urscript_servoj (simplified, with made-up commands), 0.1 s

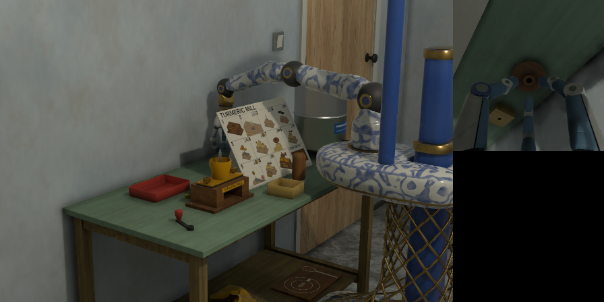R joints 7 75 12 37 -13 66 -6, 721 -35 56, 5 -1 -100, 99 13 5, 40, tips 0 -28 147, 24 14 146, -24 14 146. Torso joints 528. Base. Camera -855 2074 750, 57 -78 -26, -80 -60 0
servoj([0.1152, 1.3118, 0.2074, 0.6389, -0.2218, 1.1538, -0.1091])
rq_move(184)
set_thumb([0.000, -0.028, 0.147])
set_index([0.024, 0.014, 0.146])
set_middle([-0.024, 0.014, 0.146])
set_torso([0.528])
set_base([0.000, 0.000, 0.0000])

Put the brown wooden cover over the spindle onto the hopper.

servoj([0.1037, 1.3717, 0.2024, 0.5642, -0.2238, 1.1738, -0.1131])
set_middle([-0.024, 0.014, 0.147])
set_base([0.000, 0.000, 0.0006])
